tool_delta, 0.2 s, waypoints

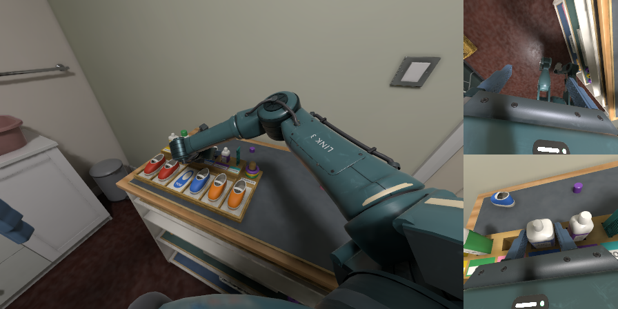R -86 380 549, 33 56 76, 92 -1 -38, 54. L -342 209 83, 0 100 0, 90 0 43, 110. Base. Camera 461, 0 59 81, 100 0 0

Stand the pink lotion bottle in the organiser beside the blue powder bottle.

R527503482500499500500 B500500500
